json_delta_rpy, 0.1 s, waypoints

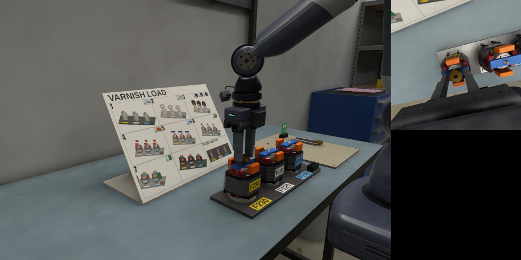R 365 180 114, 0 0 -100, 5 -100 0, 38. Base. Camera 8 691 331, 70 -67 -25, -70 -72 0

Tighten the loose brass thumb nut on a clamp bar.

{"arm": {"position": {"x": 0.0, "y": 0.7, "z": 0.3}, "rotation": {"roll": 0.0, "pitch": 0.0, "yaw": 5.5}, "grip": 0.18}, "base": {"forward": -0.1, "left": -0.1, "turn_left": 0.0}}
